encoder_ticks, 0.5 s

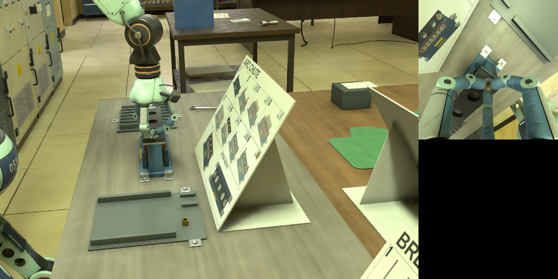R joints 15 27 107 3 39 154, 451 -129 106, 1 -1 -100, -99 -16 -1, 9, tips 0 -13 132, 11 6 131, -11 5 131. Torso joints 283. Base. Camera 448 -1238 530, 12 92 -37, 99 -14 -3
2223,2351,3261,2077,2493,3795,9,0,-13,132,11,6,131,-11,5,131,283,0,0,2048

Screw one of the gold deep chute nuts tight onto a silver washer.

2223,2352,3259,2077,2496,3979,0,0,-8,129,6,0,127,-3,3,127,283,0,0,2048
